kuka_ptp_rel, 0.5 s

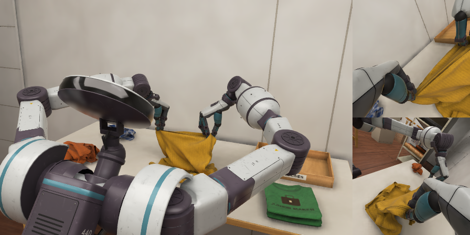R joints 134 32 -78 71 122 -87 -60, 837 -79 985, 1 1 -100, -23 97 1, 0, tips 22 44 155, 31 63 155, 6 65 155. L joints 147 48 -96 98 80 -66 40, 862 184 976, 1 0 -100, -97 23 -1, 0, tips 19 -49 155, 31 -60 154, 5 -63 154. Torso joints 232. Base. Camera -482 -473 1487, 88 37 -30, 40 -92 3

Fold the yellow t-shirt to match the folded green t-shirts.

R: PTP_REL {A1 3.82, A2 3.15, A3 1.44, A4 2.85, A5 2.95, A6 0.08, A7 6.54}
L: PTP_REL {A1 4.44, A2 2.94, A3 2.99, A4 2.35, A5 6.62, A6 -1.22, A7 -7.71}
SET_torso({t1 1.9})
